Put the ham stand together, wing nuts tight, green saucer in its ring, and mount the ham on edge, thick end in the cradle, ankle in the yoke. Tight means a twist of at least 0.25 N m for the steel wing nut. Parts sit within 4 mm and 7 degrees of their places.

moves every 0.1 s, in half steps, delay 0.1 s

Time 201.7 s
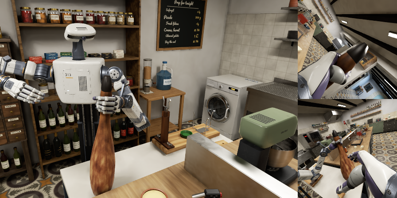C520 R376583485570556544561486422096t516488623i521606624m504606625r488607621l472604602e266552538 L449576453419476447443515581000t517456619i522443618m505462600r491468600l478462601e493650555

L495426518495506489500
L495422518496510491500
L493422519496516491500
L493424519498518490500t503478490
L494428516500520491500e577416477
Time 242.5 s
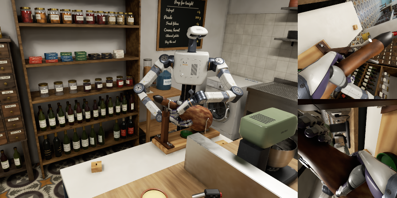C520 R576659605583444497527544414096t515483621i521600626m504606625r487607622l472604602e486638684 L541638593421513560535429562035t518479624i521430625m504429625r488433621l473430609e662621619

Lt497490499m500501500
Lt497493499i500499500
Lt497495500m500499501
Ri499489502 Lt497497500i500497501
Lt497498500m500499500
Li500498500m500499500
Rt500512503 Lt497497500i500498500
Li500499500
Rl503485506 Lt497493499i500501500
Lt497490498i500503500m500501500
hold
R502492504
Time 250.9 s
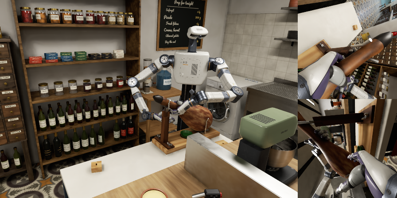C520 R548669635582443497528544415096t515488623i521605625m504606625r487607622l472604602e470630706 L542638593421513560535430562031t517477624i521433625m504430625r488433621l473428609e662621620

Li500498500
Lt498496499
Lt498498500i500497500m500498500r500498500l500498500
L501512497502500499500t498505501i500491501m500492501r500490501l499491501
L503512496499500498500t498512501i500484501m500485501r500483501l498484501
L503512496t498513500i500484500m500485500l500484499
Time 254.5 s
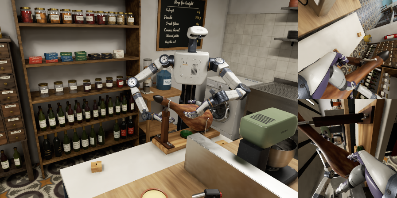C520 R548669635582443497528544415096t515488623i521605625m504606625r487607622l472604602e470631706 L569631573421515560534429562068t515495624i521411625m504412625r488411621l472409609e673615620

hold
hold
hold
hold
hold
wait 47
done
